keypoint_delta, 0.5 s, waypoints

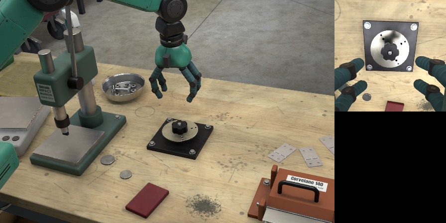R -33 655 1071, 0 100 0, 93 0 -36, 70, tips 18 -43 147, 18 43 147, -18 42 146, -18 -43 147. Camera 818, -5 55 83, 100 9 0

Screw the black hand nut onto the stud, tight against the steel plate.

done
